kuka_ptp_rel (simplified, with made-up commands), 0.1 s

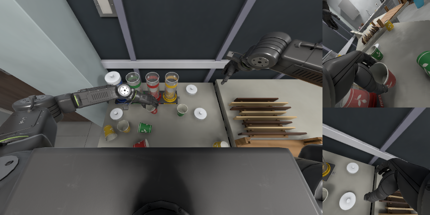R joints 106 74 -109 125 65 -71 80, 468 -291 265, -9 16 -98, 92 -36 -15, 63, tips 13 2 105, 17 76 105, 3 79 105, -10 78 102, -23 80 90. L joints 55 44 -90 96 108 -36 -68, 422 64 50, 2 -21 -98, 5 98 -20, 57, tips 13 -4 105, 17 -73 105, 3 -74 105, -10 -71 102, -23 -69 92. Torso joints 809. Base. Head 0 63. Camera 117 0 647, 45 0 -89, 0 -100 0

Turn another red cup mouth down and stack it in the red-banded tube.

R: PTP_REL {A1 -0.86, A2 0.22, A3 0.18, A4 -0.63, A5 2.72, A6 1.14, A7 0.89}
R: GRIP(60.5)
R: SET_little({little_x -0.1, little_y -1.0, little_z 0.3})
L: PTP_REL {A1 -3.13, A2 -0.02, A3 3.38, A4 0.23, A5 3.92, A6 -0.40, A7 -5.08}
L: GRIP(42.3)
